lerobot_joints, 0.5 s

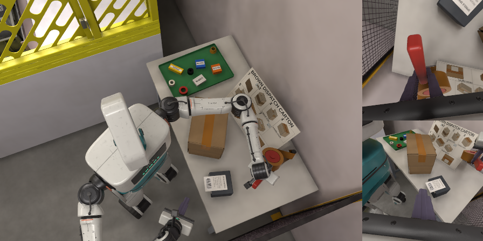R joints 81 46 -71 117 -63 67 -38, 345 -5 295, -20 69 -70, 96 28 0, 0. L joints 93 46 -90 90 70 -100 -50, 549 350 218, 15 37 -92, -99 5 -14, 22. Torso joints 387. Base. Camera 459 -155 1664, -25 29 -92, 77 64 -1
{"right_j1.pos": 81.0, "right_j2.pos": 45.6, "right_j3.pos": -70.7, "right_j4.pos": 116.8, "right_j5.pos": -62.6, "right_j6.pos": 67.1, "right_j7.pos": -38.3, "right_grip.pos": 0, "left_j1.pos": 93.3, "left_j2.pos": 45.7, "left_j3.pos": -90.5, "left_j4.pos": 89.8, "left_j5.pos": 70.2, "left_j6.pos": -100.3, "left_j7.pos": -49.5, "left_grip.pos": 17, "t1.pos": 386.6, "forward.pos": 0.0, "left.pos": 0.0, "turn_left.pos": 0.0}

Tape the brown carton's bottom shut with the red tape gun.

{"right_j1.pos": 80.9, "right_j2.pos": 45.8, "right_j3.pos": -70.7, "right_j4.pos": 116.9, "right_j5.pos": -62.5, "right_j6.pos": 67.1, "right_j7.pos": -38.5, "right_grip.pos": 0, "left_j1.pos": 83.8, "left_j2.pos": 31.0, "left_j3.pos": -100.2, "left_j4.pos": 71.7, "left_j5.pos": 55.8, "left_j6.pos": -91.8, "left_j7.pos": -59.7, "left_grip.pos": 9, "t1.pos": 386.8, "forward.pos": -0.1, "left.pos": 0.0, "turn_left.pos": 0.0}
